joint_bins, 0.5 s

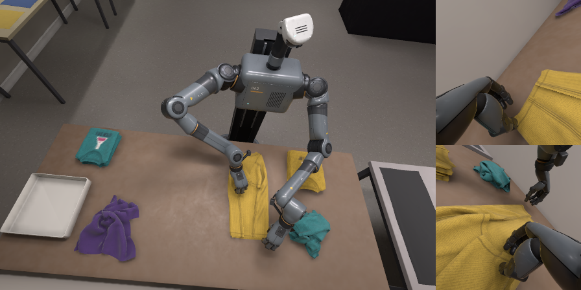R joints 78 62 -114 125 19 -42 91, 473 -68 26, -4 -2 -100, 88 47 -4, 26, tips 17 25 124, 25 68 125, 6 68 124, -14 68 121. L joints 50 25 -44 70 41 -58 19, 722 65 65, -1 -3 -100, -91 41 0, 28, tips 17 -25 124, 26 -69 125, 6 -69 125, -15 -69 121. Torso joints 651. Base. Camera 846 -233 1085, -50 2 -87, -8 99 7

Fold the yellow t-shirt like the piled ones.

128 128 128 129 127 128 128 1 129 142 125 127 118 126 128 122 127 128 124 128 128 128 128 128 128 128 128 74 128 128 128 128 128 128 128 128 128 128 128 128 128 128 128 128
